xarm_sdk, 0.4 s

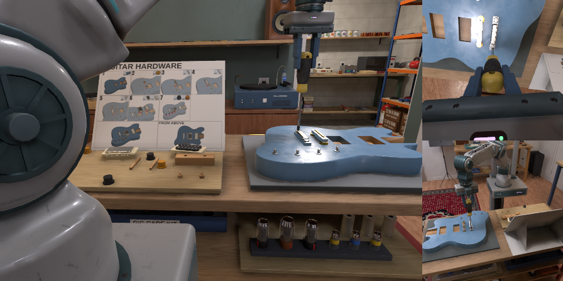R 603 -350 1115, 0 -1 -100, -21 98 -1, 31. Camera -96 -152 1134, 95 7 -31, 7 -100 -2
arm.set_servo_cartesian([603.0, -350.0, 1115.2, -179.6, 0.1, -167.8])
arm.set_gripper_position(240)

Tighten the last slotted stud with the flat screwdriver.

arm.set_servo_cartesian([603.9, -347.8, 1117.7, -179.6, -0.2, -193.8])
arm.set_gripper_position(168)
